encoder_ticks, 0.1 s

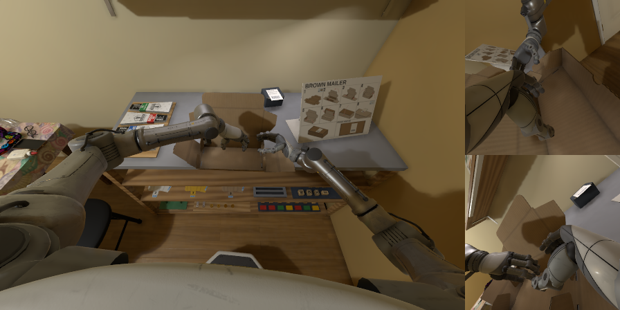R joints 21 36 -32 96 106 -22 21, 634 -77 926, -5 99 -13, 100 5 -1, 63, tips 12 11 134, 24 90 135, 6 91 135, -9 93 131. L joints 51 40 -64 101 68 -51 -20, 624 45 887, 12 1 -99, -14 99 0, 78, tips 11 -4 134, 25 -98 135, 6 -98 135, -12 -99 131. Torso joints 800. Base. Head 5 53. Camera 129 6 1491, 60 5 -80, 9 -100 0
2282,2457,1681,3140,3252,1795,2286,63,12,11,134,24,90,135,6,91,135,-9,93,131,2629,2500,1325,3199,2816,1472,1824,78,11,-4,134,25,-98,135,6,-98,135,-12,-99,131,800,0,0,2048,2106,2648

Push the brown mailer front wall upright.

2247,2434,1715,3138,3277,1764,2221,63,12,12,134,24,90,135,6,91,135,-11,90,131,2638,2520,1330,3268,2793,1439,1876,79,11,-4,134,25,-98,135,6,-98,135,-12,-99,131,800,0,0,2048,2108,2648
